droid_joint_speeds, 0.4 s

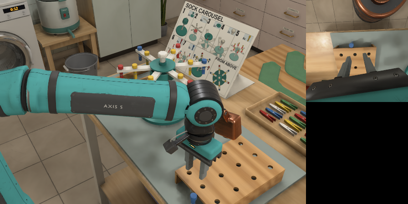R joints 12 -10 109 0 81 -41, 545 -104 143, 0 1 -100, -48 88 1, 35. Camera 297 -625 807, 20 77 -61, 96 -27 -3

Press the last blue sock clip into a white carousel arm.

[0.07, 0.01, 0.09, 0.00, -0.08, 0.15, 0.68]
